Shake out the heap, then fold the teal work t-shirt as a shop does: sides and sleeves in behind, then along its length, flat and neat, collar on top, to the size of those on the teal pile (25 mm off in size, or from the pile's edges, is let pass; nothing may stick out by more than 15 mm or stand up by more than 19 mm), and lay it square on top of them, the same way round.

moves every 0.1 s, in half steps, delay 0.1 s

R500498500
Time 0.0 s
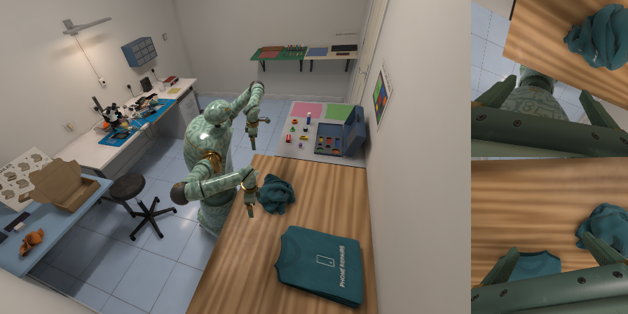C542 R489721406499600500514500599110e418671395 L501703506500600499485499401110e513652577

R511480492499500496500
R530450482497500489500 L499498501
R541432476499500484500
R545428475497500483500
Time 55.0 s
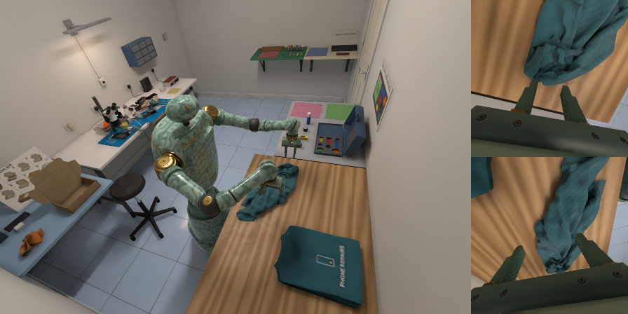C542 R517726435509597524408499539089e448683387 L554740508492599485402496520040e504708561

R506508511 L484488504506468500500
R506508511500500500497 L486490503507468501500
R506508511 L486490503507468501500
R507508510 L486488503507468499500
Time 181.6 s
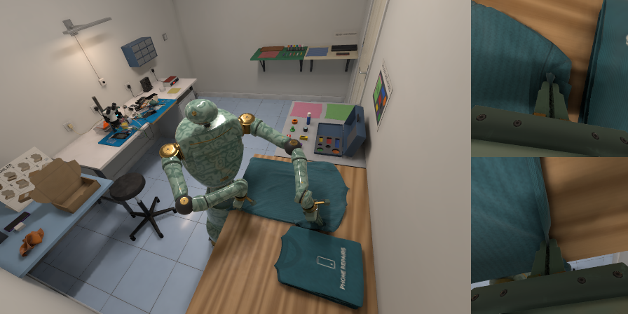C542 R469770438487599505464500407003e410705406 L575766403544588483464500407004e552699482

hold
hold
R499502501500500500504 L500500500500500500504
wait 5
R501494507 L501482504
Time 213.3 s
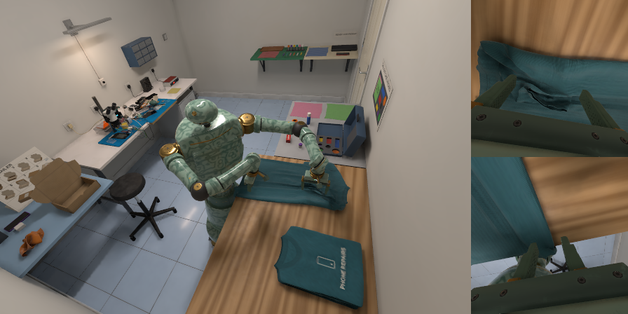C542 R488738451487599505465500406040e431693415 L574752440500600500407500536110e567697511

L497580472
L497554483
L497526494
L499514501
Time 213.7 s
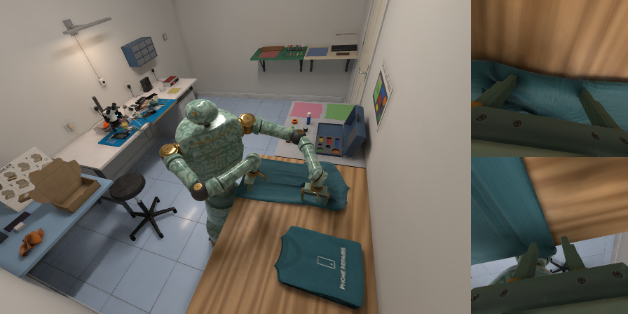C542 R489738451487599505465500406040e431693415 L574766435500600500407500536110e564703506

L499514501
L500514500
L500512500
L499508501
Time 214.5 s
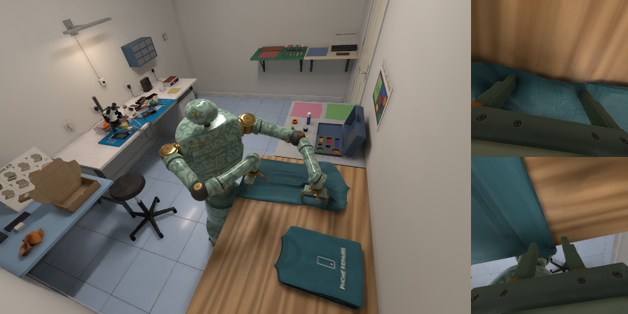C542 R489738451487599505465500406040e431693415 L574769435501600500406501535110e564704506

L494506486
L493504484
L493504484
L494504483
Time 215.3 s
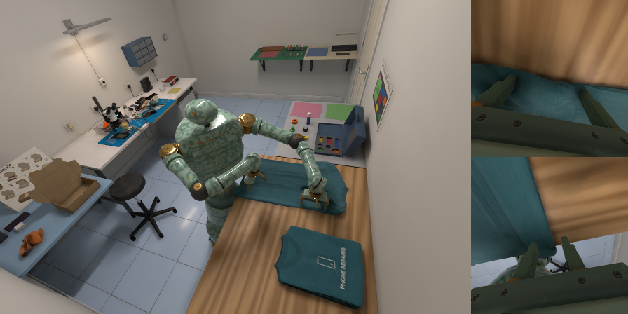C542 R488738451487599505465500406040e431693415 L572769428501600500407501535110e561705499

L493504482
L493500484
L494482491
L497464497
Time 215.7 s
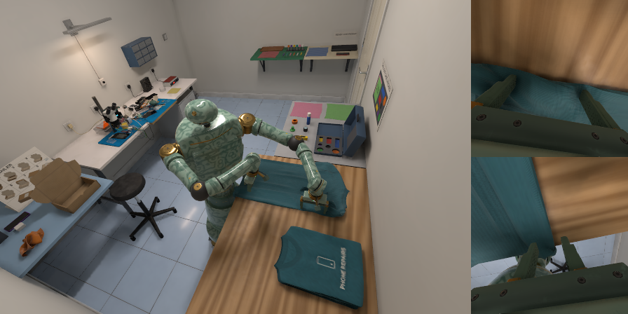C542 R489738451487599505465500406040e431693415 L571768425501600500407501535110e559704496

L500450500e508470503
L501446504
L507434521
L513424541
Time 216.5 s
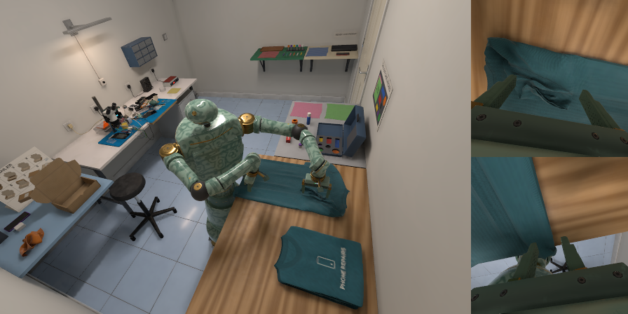C542 R489738451487599505465500406040e431693415 L574740436501600499407501536110e567689510

L508452531
hold
L500498500
hold
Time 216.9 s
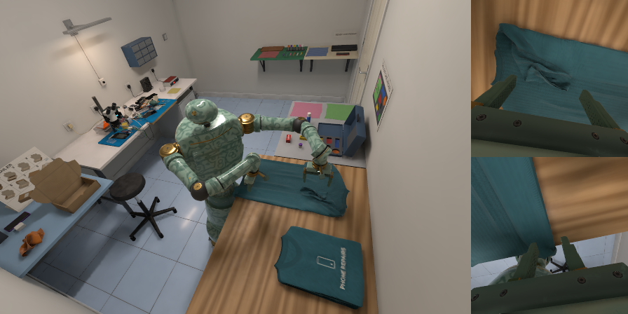C542 R489738451487599505465500406040e431693415 L576731441501600499407501536110e568686513

L499500501500498500494
L501504501499486499500
L504508501496472499495
L506510500496466499500
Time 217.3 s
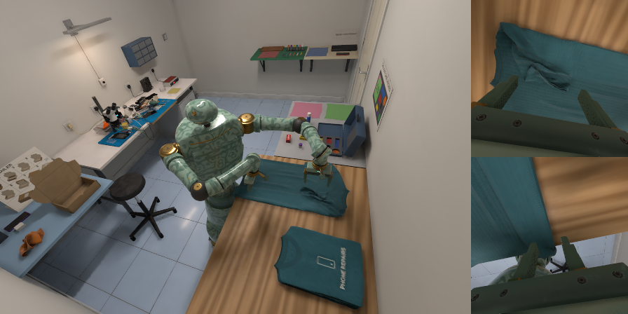C542 R489738451487599505465500406040e431693415 L577732441501600499404502528098e568687514

L506510500496466499494
L506510500496466499500
L503510500494466497494
L504510501494468497500
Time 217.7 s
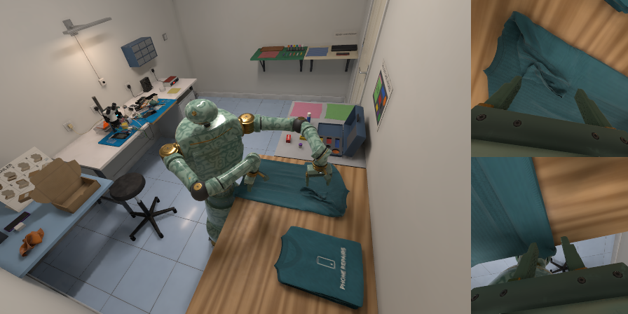C542 R489738451487599505465500406040e431693415 L578734441503600496400503502086e569687515

L504508501496468499494
L504510499496466499500
L504510499494466497494
L504510501496466496500
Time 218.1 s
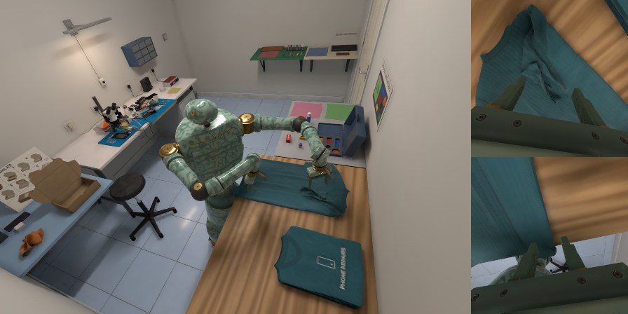C542 R489738451487599505465500406040e431693415 L579737441506600493403504476075e569688517

L506510503496468499494
L506510500496468499500
L506510500496466499495
L504510501494466497500
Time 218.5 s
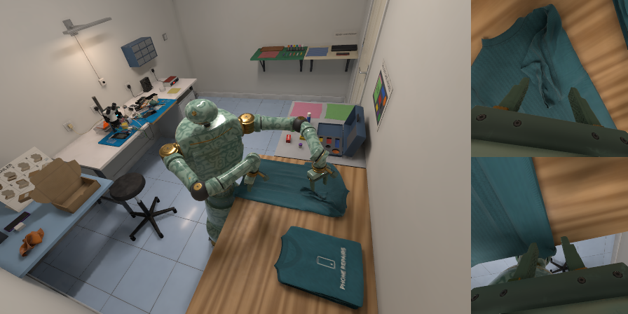C542 R489738451487599505465500406040e431693415 L580739441509599492412505452064e569688517

L504510501494468497494
L504510501496468499500
L504510501496466499494
L506510500496466499500
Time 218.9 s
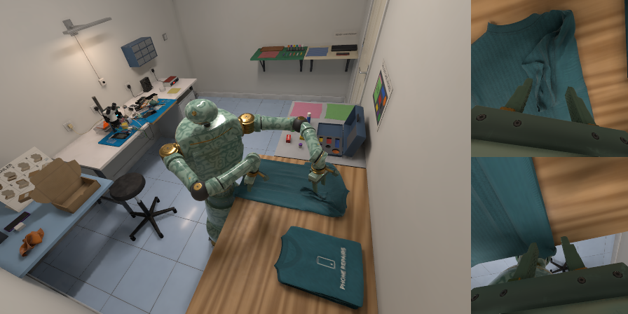C542 R489738451487599505465500406040e431693415 L582742441513599492428504431052e569688518

L506508500497466497494
L504508501496468496500
L506510503494468497494
L506510503496466499500
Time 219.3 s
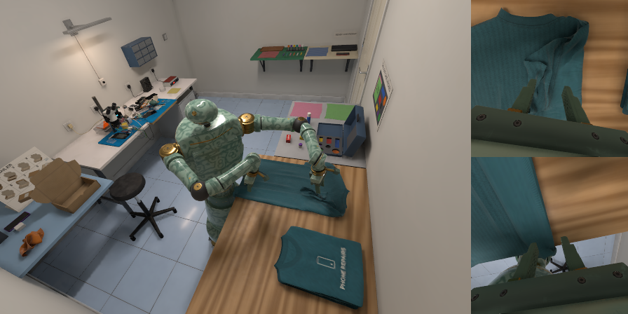C542 R489738451487599505465500406040e431693415 L583744441517598492448502415040e569689518

L504508501496468499500
L503504500497482497500
hold
L499498501500500500500
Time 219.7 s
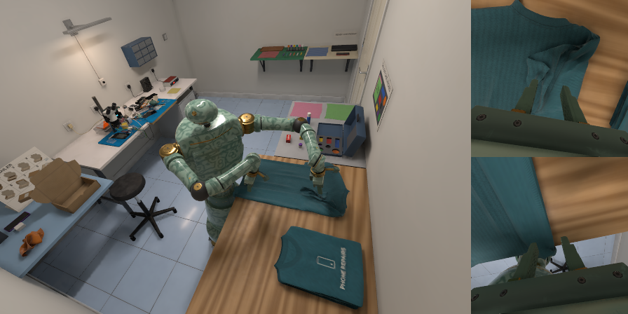C542 R489738451487599505465500406040e431693415 L584746441520598493464501407040e569689517

hold
L499502501499498501497
L501516504499488504500
L503528508497476506497
L503536508497472506500
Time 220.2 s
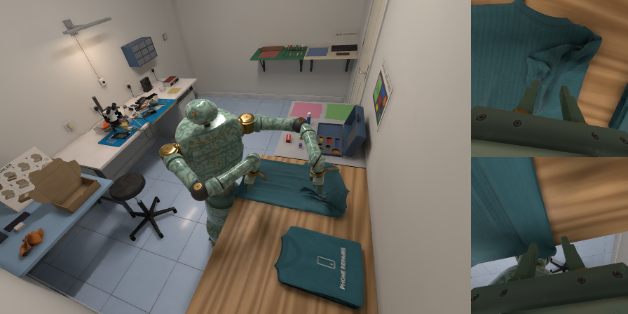C542 R489738451487599505465500406040e431693415 L584748442518598494471499404034e569690518

L503536508497470508500
L503536508497470508500
L503536508497472506500
L500530506497484503500e500504500
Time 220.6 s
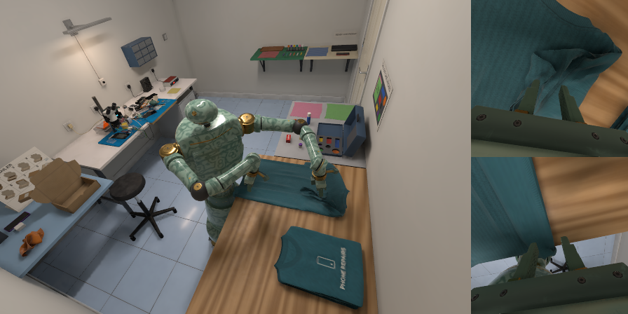C542 R489738451487599505465500406040e431693415 L585757443513599495493496400034e569693517

L500524503499496501497
L500520500
L499520501500500500500
L499520501
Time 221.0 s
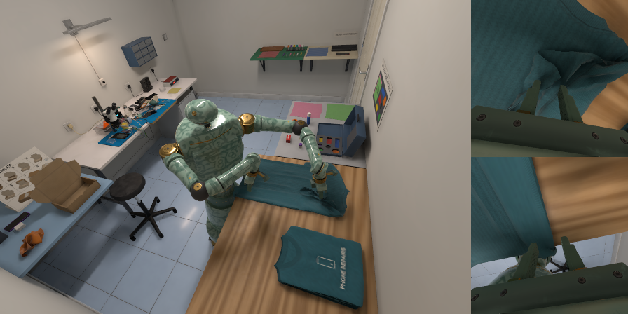C542 R489738451487599505465500406040e431693415 L585763444513599495498495400031e568694517

L499520501500500500495
L499512501
L500504503500500500494
L500498503
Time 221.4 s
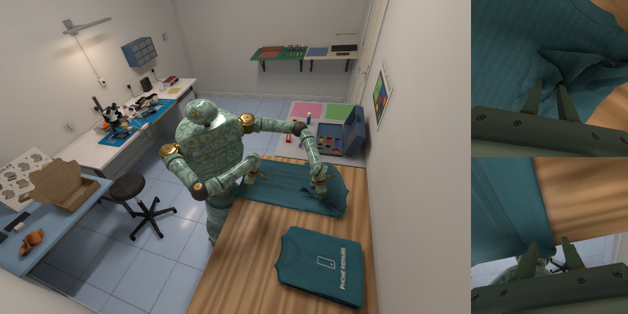C542 R489738451487599505465500406040e431693415 L585766444512599495498495400020e568696517

L501498504499500499494
hold
L500498503500500500500
hold
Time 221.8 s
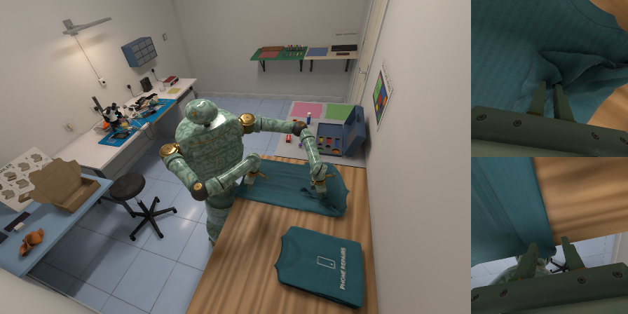C542 R489738451487599505465500406040e431693415 L585766445513599495498495400014e568696517

L500498503500500500495
hold
L500500500500500500497
hold
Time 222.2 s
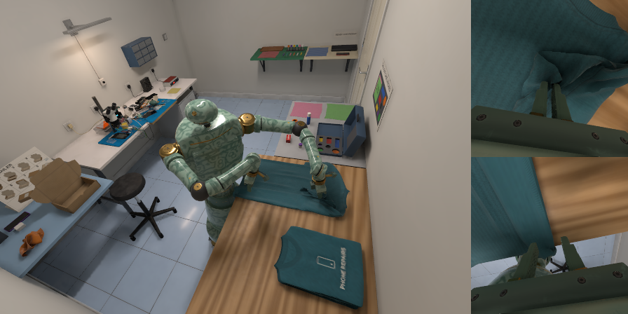C542 R489738451487599505465500406040e431693415 L586766445513599495498495400002e568696518

L500498500500500500497
L499498501
hold
L499498501500500500504
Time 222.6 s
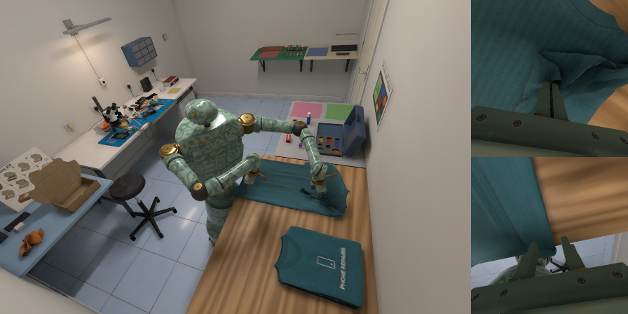C542 R489738451487599505465500406040e431693415 L586766445513599495498495400002e568696518

hold
hold
L500500500
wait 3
L501488510
L504476518
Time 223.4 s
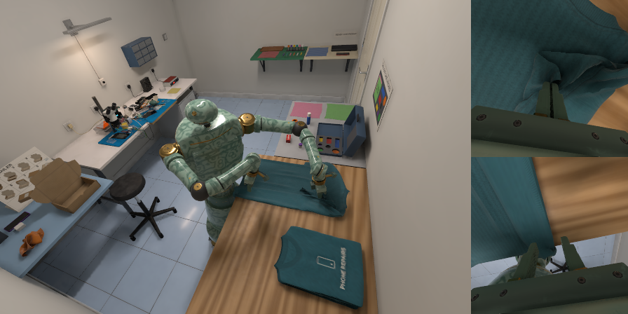C542 R489738451487599505465500406040e431693415 L586766445513599495498495400002e569695518

L504472521
L504476521499500501500
L504486518490506504500
L504496518479510507500
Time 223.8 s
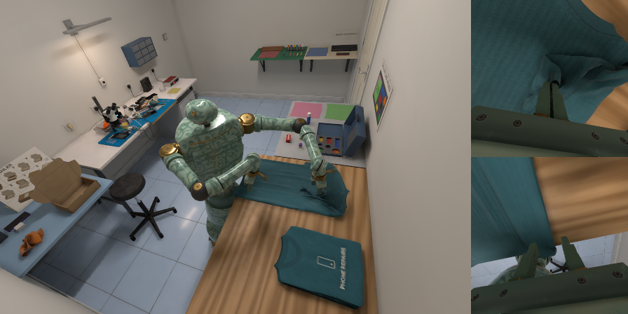C542 R489738451487599505465500406040e431693415 L587761449512599493497493400002e570693525

L503500520475512508500
L503498517475514508500
L501498516475514508500
L503498517475512508500
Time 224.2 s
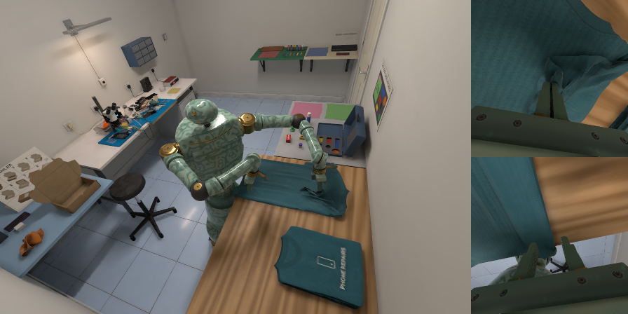C542 R489738451487599505465500406040e431693415 L588761453505597474488475404002e569693538

L503498517473512507500
L504498518476512507500
L503506520484508504500
L504514521
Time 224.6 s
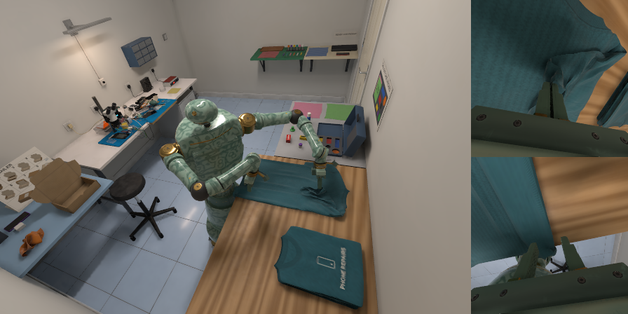C542 R489738451487599505465500406040e431693415 L589761457497590457482457411002e568691547

L504518521
L506516520
L501508513
L500502506
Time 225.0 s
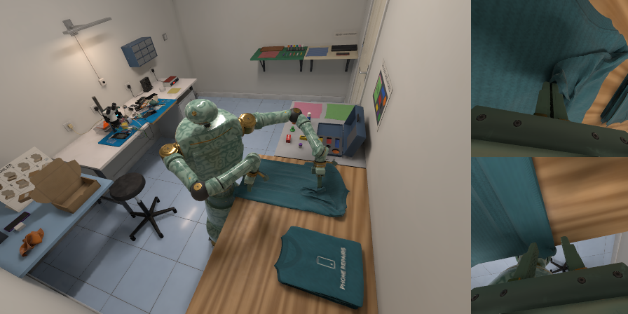C542 R489738451487599505465500406040e431693415 L590764461497590456481456412002e568691550

hold
hold
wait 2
L500500506
L501502510
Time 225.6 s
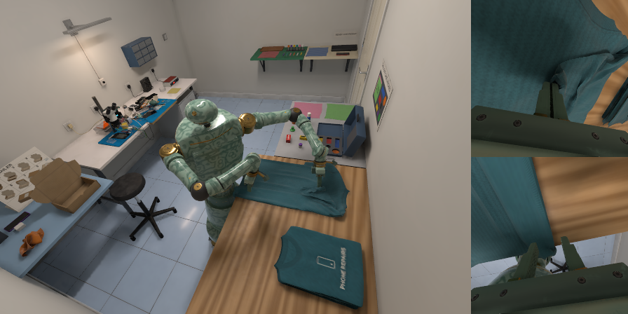C542 R489738451487599505465500406040e431693415 L590765462497590456481456412002e568691550

L503502511
L503502511
L500502511500498500500
L500502511500498500510
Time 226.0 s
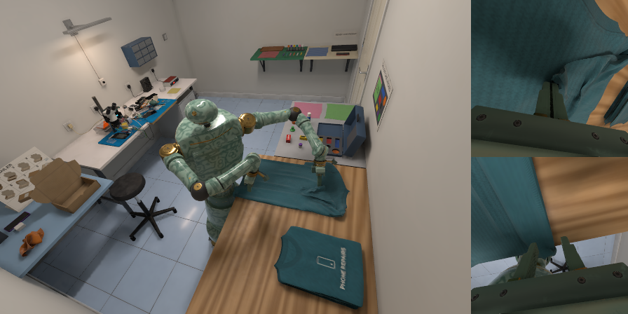C542 R489738451487599505465500406040e431693415 L591765464497590456482456412002e567691552

L503500511
L504498513500500500522
L503498511
L503498511
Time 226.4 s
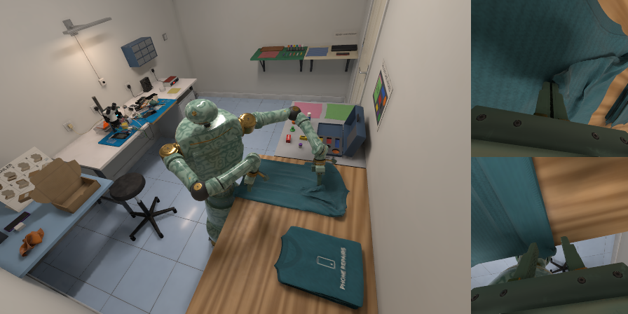C542 R489738451487599505465500406040e431693415 L591765467497590456482457412002e567690553

L506496517
L507496524
L508496528
L508490525
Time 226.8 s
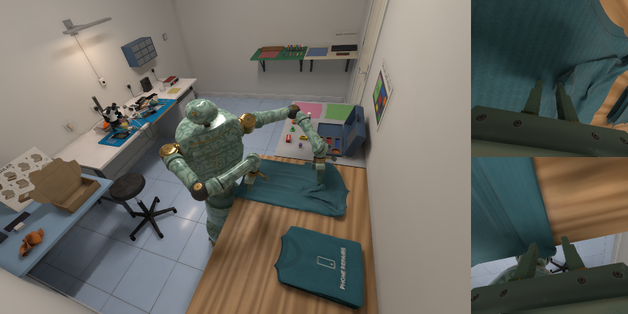C542 R489738451487599505465500406040e431693415 L593765471497590456482456412024e566688556

L504470518
L497450511
L494440508
L490438504503502500505
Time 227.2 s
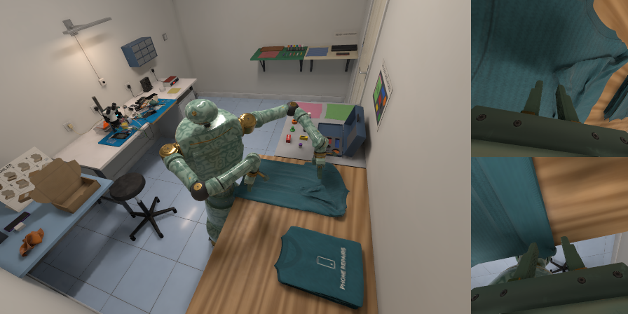C542 R489738451487599505465500406040e431693415 L593756475497590456482456412024e564685561

L473442493510504493500
L455448483520506486504
L446450477526508480500
L446450477524508479504
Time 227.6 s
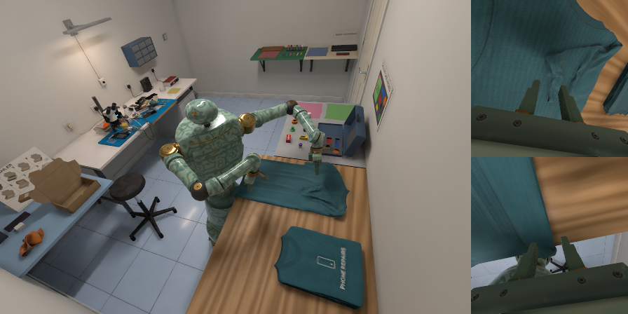C542 R489738451487599505465500406040e431693415 L585744472504595468475470408033e565684559

L448448479524508479500
L446450480524508479505
L446448477526508480500
L451450479524506482500e517498424
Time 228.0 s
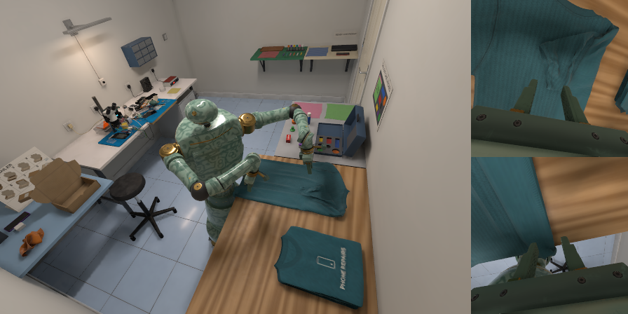C542 R489738451487599505465500406040e431693415 L573732467519597485467492406042e568687547

L469470486516504487500
hold
L499500501
hold
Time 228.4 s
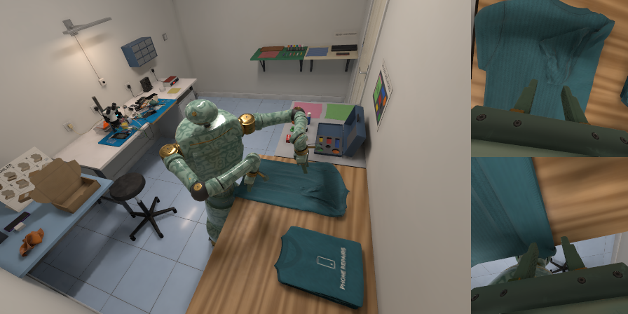C542 R489738451487599505465500406040e431693415 L569728465524597491465500406042e570686541

hold
B500499505
B500498514
B500497525
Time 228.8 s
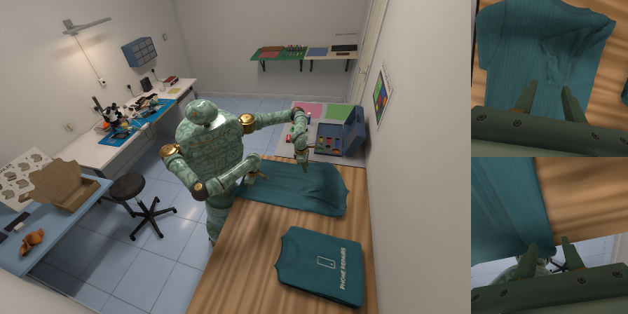C542 R490738452487599505467500406040e433693415 L570728468524597492467500406042e569686543

B500496535
B500494544
L499498501 B500493552
B501492559
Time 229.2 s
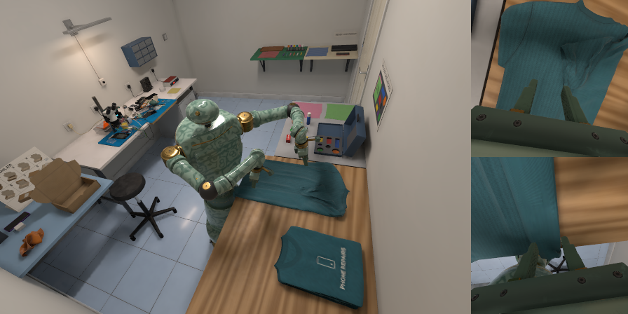C542 R496738459486599503479500402040e445693415 L574728485525597495479500402042e563686560

B501491566
B501491571
B501491574
B501490577
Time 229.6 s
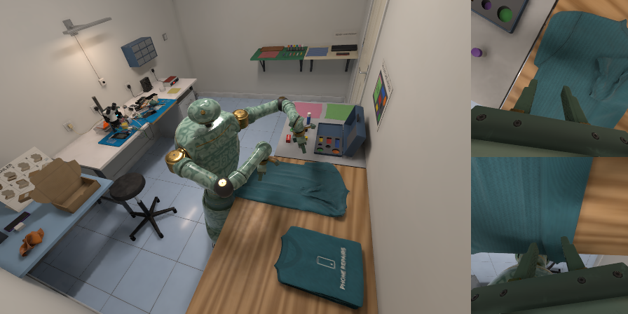C542 R505738473486599500501500400040e464693419 L575728515525597500501500400042e549686586

B501490578
B501490578
B501490577
B501490575
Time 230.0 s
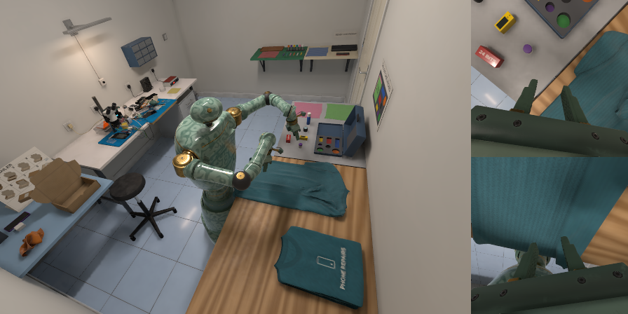C542 R511738490487599496525500403040e484693428 L569728548524597506525500403042e526686610

B500491569
B500492564
B501492558
B501493550
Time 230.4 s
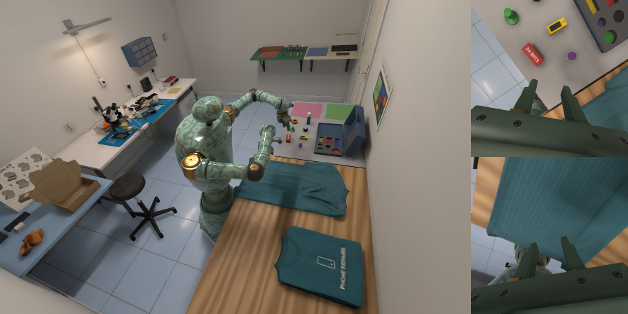C542 R513738505488599494544500410040e499693439 L558728574523597511543500410042e504686626

B500495542
B500496532
B500497523
B500498512
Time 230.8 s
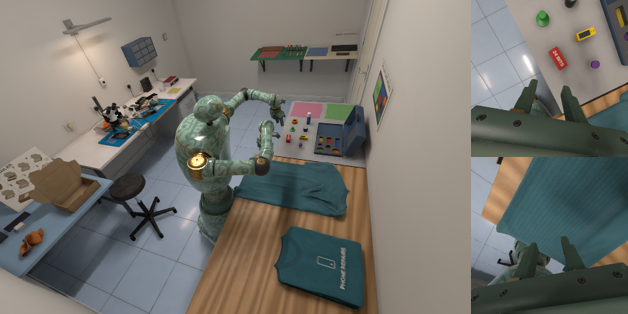C542 R512738513488599493553500415040e506693445 L550728586522597513553500415042e491686632

hold
B500500501
B500500503
B500500505
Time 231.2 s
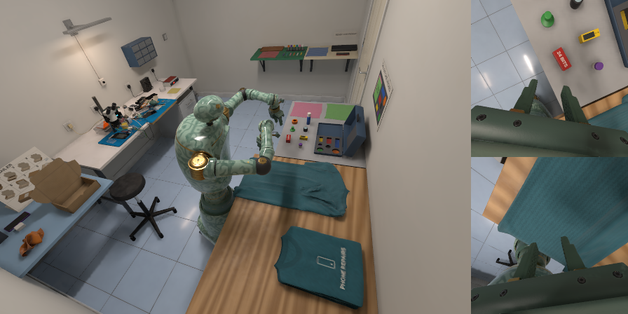C542 R512738514488599493554500416040e506693446 L549728587521597513553500415042e489686633

B500499506
B500499508
B500499510
B500499511
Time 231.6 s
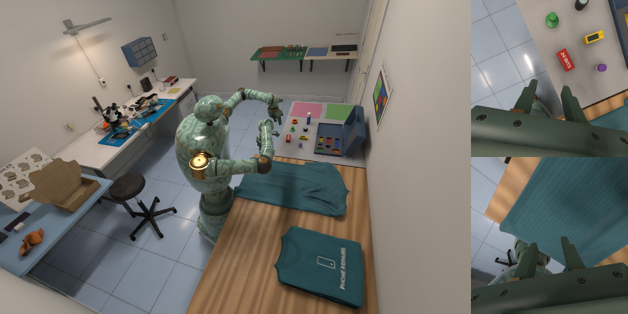C542 R512738516489599492556500417040e508693448 L547728590521597514555500417042e486686634

B500498512
B500498513
B500498514
B500498515
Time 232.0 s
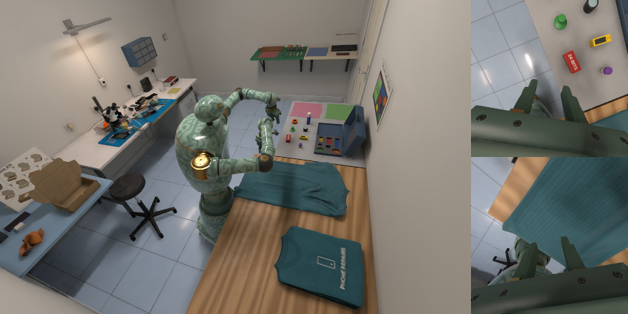C542 R512738519489599492559500419040e510693451 L544728594521597515559500419042e481686636

B500498516
B500498517
B500498517
B501498517
